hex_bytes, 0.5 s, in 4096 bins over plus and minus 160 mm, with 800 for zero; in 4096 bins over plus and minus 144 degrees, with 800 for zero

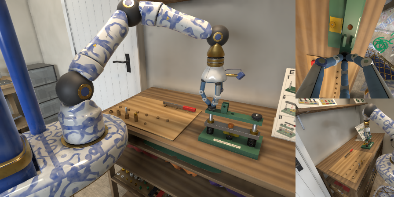R 244 294 653, 1 100 1, -84 1 -54, 9, tips 0 -13 147, 11 6 147, -11 6 147. Base. Camera 464, -2 38 93, 100 6 0

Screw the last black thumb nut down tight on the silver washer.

7FD8037647FF7FC655E418008127F97F87F47F081C80F7F0800800800
